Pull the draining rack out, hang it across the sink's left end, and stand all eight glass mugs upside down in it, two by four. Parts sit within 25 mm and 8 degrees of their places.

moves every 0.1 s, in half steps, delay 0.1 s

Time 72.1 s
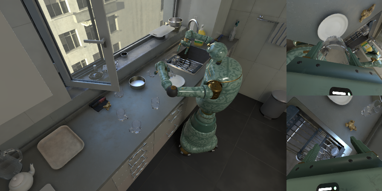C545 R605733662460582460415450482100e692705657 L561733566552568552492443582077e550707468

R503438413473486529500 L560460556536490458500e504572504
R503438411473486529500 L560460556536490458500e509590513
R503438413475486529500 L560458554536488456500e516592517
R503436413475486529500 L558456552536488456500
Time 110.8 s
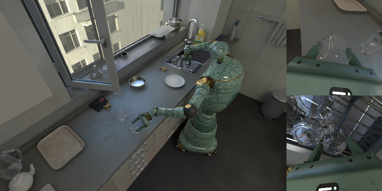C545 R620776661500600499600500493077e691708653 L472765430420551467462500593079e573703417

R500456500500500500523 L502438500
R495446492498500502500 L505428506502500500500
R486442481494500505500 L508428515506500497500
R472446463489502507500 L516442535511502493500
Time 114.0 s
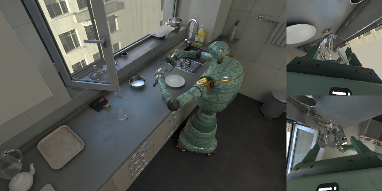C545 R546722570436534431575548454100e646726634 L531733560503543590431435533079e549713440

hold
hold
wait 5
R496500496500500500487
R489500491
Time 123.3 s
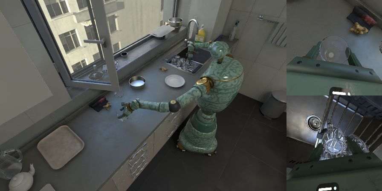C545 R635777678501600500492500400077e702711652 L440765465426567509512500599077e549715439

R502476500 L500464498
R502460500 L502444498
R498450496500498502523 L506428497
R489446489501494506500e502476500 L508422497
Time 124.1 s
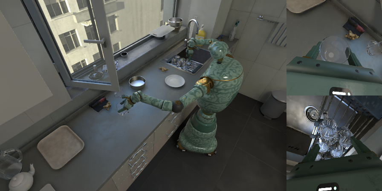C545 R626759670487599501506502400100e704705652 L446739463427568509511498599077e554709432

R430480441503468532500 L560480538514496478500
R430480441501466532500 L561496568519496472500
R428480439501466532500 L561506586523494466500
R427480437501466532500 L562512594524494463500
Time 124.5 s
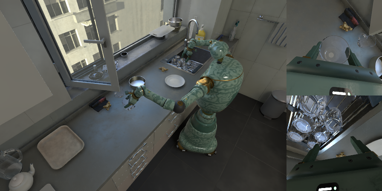C545 R610755656464593497530508405100e702707653 L459738475442580516505484599077e554708432

R429478437501466532500 L562512598526494461500
R431478437503468534500 L564510600526494461500e475500529
R431478437503468534500 L564510600526494461500e477500530
R431476437501466532500 L564508600526494461500e479504530
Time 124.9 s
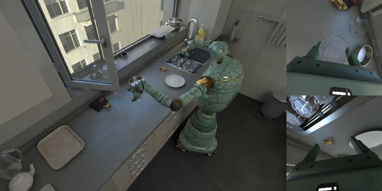C545 R594750642445582488550521416100e697711653 L473740497465588530493465593077e550708438

R429478437501466532500 L564510600526494461500e479504530
R429478437501468532500 L562508600526494461500
R433476434503468532500 L564506600526494461500
R435476434503466534500 L564506600526494461500
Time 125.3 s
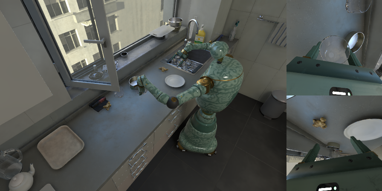C545 R579745628432569473563535431100e688716652 L487742518489588546476452585077e546710445

R433476434501466534500 L564506600526494461500
R433476434501468532500e442526488 L564504600526494459500
R435476434503468532500e440524484 L564504600526494459500
R435474434503466532500 L562502598526492461500
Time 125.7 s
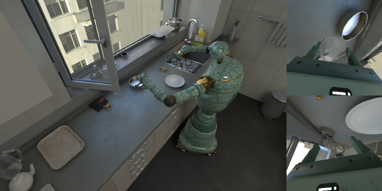C545 R564740613427552456568553449100e675721650 L501744540511578562458447573077e542713452

R437476436501466532500 L564502598526492461500
R437476436501468532500 L562502598528494461500
R439478438503472530500 L560500596526494461500
R444484439503476526500 L560498594524494463500
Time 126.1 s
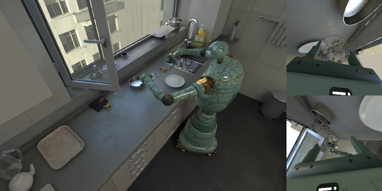C545 R550735599430536439564569467100e659728642 L514744561527559576439449561077e540718459

R455492448500482518500 L555496583521494470500e493524533
R466500461501490512500 L547496566516496476500e495518529
R477502474501496506500 L533494545511498485500e498514520
R488502485 L521494524e499508510
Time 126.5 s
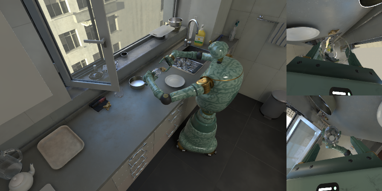C545 R541734590433530432560575474100e650731636 L524743576533544583429454553077e539723466

R497500494500500500500 L511496509504498498500e500502500
R500500500 L504498502502500498500
hold
hold
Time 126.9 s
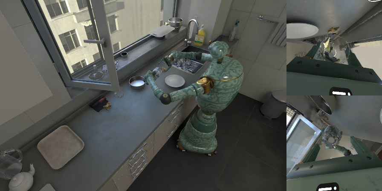C545 R541734590433530432560575474100e649731635 L525743577534543584428455553077e539723466

hold
hold
L502496500
R504498500
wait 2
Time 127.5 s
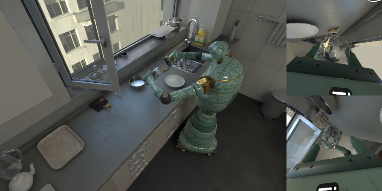C545 R541734590433530432560575474100e649731635 L525743577534543584428455553077e539723466

hold
B500502496
B498508484
B497516467
B496523452
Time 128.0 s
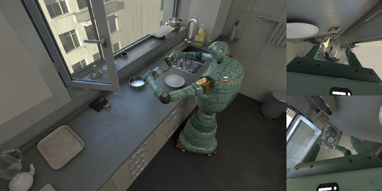C545 R542734592430530435559575471100e653731633 L526743580537543582430455555077e534723469

B496528441
B496530436
B496531435
B496529440
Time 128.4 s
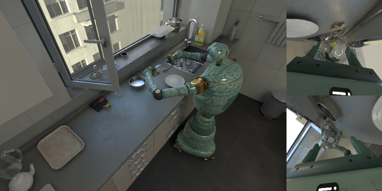C545 R550734603420530449553575461100e667731622 L532743594551543574441455567077e519723485

B496524450
B497517464
B498509480
hold
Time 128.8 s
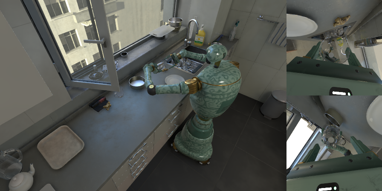C545 R557734609413530460547575454100e675731614 L538743603561543567451455574077e512723495

hold
hold
hold
R494498499500500500487
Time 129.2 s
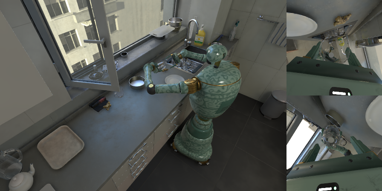C545 R558734610413530460547575454100e675731614 L538743604561543566451455575077e512723495

R484498498
R474500497502500502500
R465502493
R465504489
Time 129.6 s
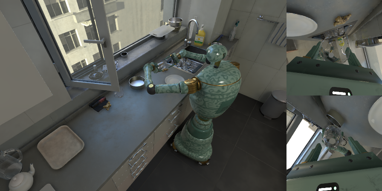C545 R553735609413530461547576455087e669731613 L538743604561543566451455575077e512723495

R469506487
R479506490
R487504493500502500460
R494502497500502500460
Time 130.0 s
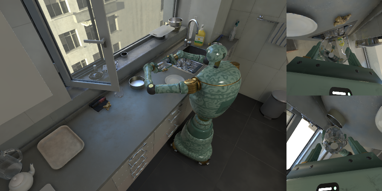C545 R547736607413530461547576455087e664731611 L538743604561543566451455574077e512723495

R498500498500500500460
R500500498500500500490
R502500498500500500490 L502498500500500500515
R502500498500500500490
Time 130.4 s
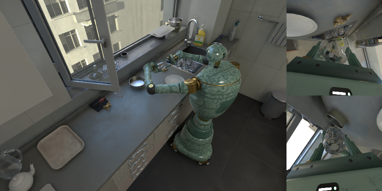C545 R546736607413530461546576454069e664731610 L538743603561543566451455575077e512723495

hold
hold
L500500498500500500518
R506494501 L495500494
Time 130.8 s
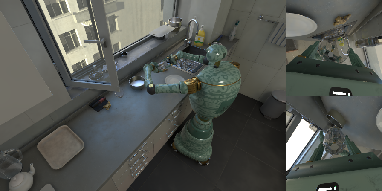C545 R546737607413530461547576455069e664731610 L538743604561543566451455575106e512723495

R515492505 L489502491
R529490511500500500500 L474508485500500502500
R544490518502500498500 L460510478496500504500
R559492528505500489500 L444508467491498513500
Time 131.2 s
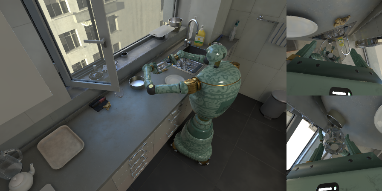C545 R551735609413531461547576455069e670730613 L533745601560544566451455575110e512723493

R574496537508500481500 L431508457484498522500
R587500545512500475500 L418508446479496528500
R594508551513498471500 L409506439473496535500
R598508552515498466500 L405504435472496539500
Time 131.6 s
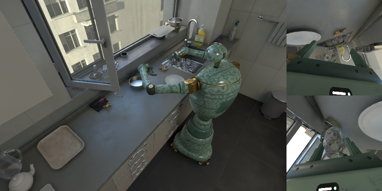C545 R568736618419547464559571460069e683721618 L517747591550562560458457580110e510717488

R600508552515500466500 L403504435470496539500
R600508554515500466500 L405502435470496539500
R602508554516498464500 L405502433470496541500
R602506554516498464500 L403500433470494541500
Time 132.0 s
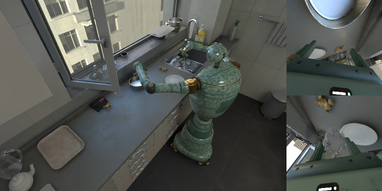C545 R590738630435570471576557468069e694709620 L495748577526586545468464587110e510711486

R602506556515500466500 L401500432470494541500
R602506556515500466500 L401498432470496541500
R602506556516500464500 L401498434470496539500e500484504
R602506556516500464500 L403498433470496539500e502486500
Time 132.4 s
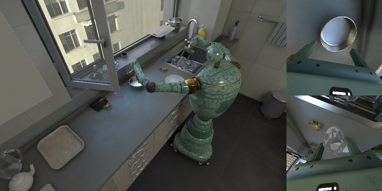C545 R612740642457588480589538475069e701700620 L473748562496597525474475593110e510707486

R602504556514500464500 L401494434470496541500
R602502556514500464500 L401492432470496541500
R602504554517500466500 L403494433472496541500
R591510549515500470500 L409496437474496539500
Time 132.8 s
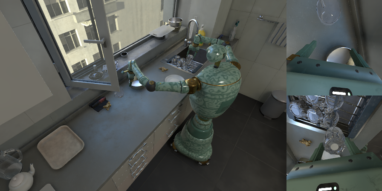C545 R634742655482598492596516478069e705693618 L451747547467594503476489596110e510707487

R576514541512500475500 L418500444475496535500
R553520529508500481500 L438508460481498528500
R532524517505500487500 L461516474488498519500
R515518507 L481516488
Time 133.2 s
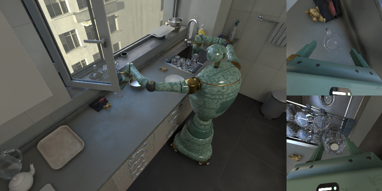C545 R649747662499600499598501479069e707692618 L435748537447584487475499597110e510708487

R504508502 L494512497498500504500
R502502498 L500506498
R502500498
R500498498
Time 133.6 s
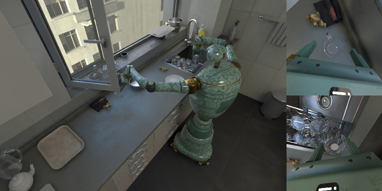C545 R650749663500600500598500479069e707693618 L433750536444582486475500597110e510709487

hold
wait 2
R500498500 L500502500
R500502502 L498508502500502500500
R498512504 L494518505
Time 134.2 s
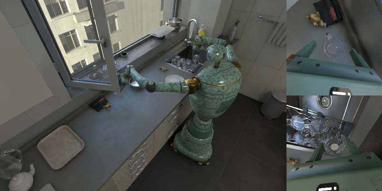C545 R650749663500600500598500479069e706693618 L433751536444582486475500597110e510710488

R498522504 L492528503
R500534502502498502500 L490534501500502500500
R500542502 L488536499
R502546500500500500500 L487536495
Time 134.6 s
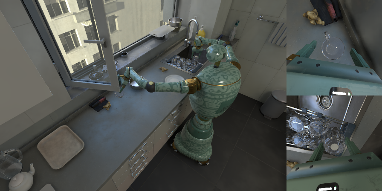C545 R649756664499600501598501480069e706697619 L431758537444582487476500597110e510712490

R500548498 L487534495500500500489
R500546498 L490530497
R502544498500498500500 L492526497
R504538500500494500500 L494518497
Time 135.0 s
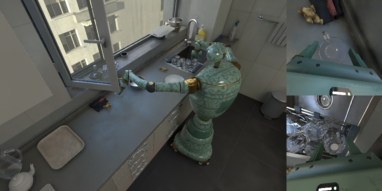C545 R649767664500600500598500479069e706703619 L428765536445582486476500597099e511715493

R506530499500492500500 L496512498
R506524499500492500500 L498506498
R506522501500492500500 L500502498500500500460
R504516502500494500500 L500500498500500500460
